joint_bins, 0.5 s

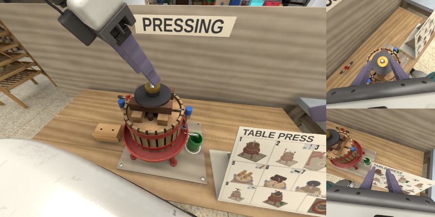R joints 134 60 -80 128 -64 92 50, 350 -176 400, 45 21 -87, 42 -91 0, 38. L joints 128 60 -77 129 -67 91 48, 359 170 389, 45 -23 -86, -46 -89 0, 64. Torso joints 259. Base. Camera 143 31 528, 63 27 -73, 39 -92 0

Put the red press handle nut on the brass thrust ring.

128 128 128 128 128 128 128 76 135 127 118 112 107 156 168 128 128 128 128 128
